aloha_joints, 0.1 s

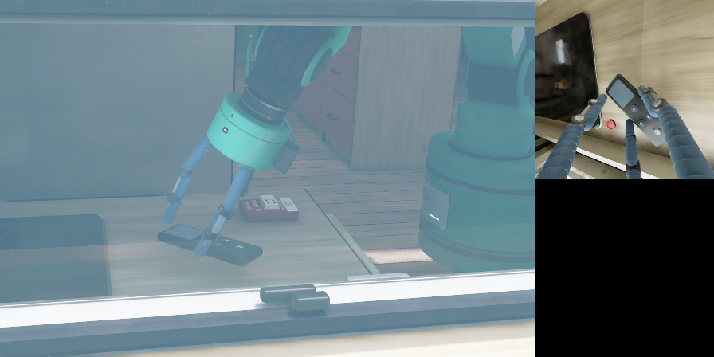R joints -45 42 14 56 -27 61 -70, 807 599 75, 39 -18 -90, -76 -61 -21, 70. Torso joints 43. Camera 960 1654 519, -22 -92 -32, -97 22 4
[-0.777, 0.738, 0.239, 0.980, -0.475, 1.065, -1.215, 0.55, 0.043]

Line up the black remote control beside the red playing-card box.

[-0.769, 0.717, 0.248, 1.003, -0.477, 1.047, -1.225, 0.48, 0.043]
